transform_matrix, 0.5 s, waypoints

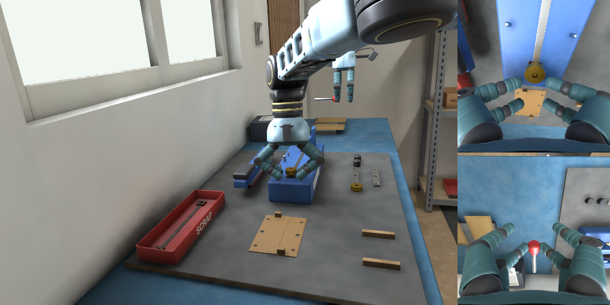R 483 -162 164, 0 0 -100, -24 97 0, 57, tips 19 -37 131, 19 37 131, -19 16 131, -19 -16 131. L 463 294 65, -5 13 -99, -93 -36 0, 28, tips 19 22 109, 19 -22 109, -19 -22 109, -19 22 109. Base. Camera 195 865 336, 56 -77 -30, -82 -56 -10
right matrix: -0.971 -0.240 0.000 0.483 -0.240 0.971 0.001 -0.162 0.000 0.001 -1.000 0.164; gripper: 0.057; thumb: 0.019 -0.037 0.131; index: 0.019 0.037 0.131; middle: -0.019 0.016 0.131; ring: -0.019 -0.016 0.131
left matrix: 0.358 -0.932 -0.051 0.463 -0.923 -0.361 0.132 0.294 -0.141 0.000 -0.990 0.065; gripper: 0.028; thumb: 0.019 0.022 0.109; index: 0.019 -0.022 0.109; middle: -0.019 -0.022 0.109; ring: -0.019 0.022 0.109
base: 0.000 0.000 0.000

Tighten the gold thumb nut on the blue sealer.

right matrix: -0.971 -0.240 0.000 0.483 -0.240 0.971 0.001 -0.162 0.000 0.001 -1.000 0.165; gripper: 0.058; middle: -0.019 -0.001 0.124; ring: -0.019 0.001 0.124
left matrix: 0.467 -0.881 -0.068 0.464 -0.873 -0.472 0.123 0.282 -0.141 0.002 -0.990 0.064; gripper: 0.029; thumb: 0.019 0.023 0.109; index: 0.019 -0.023 0.109
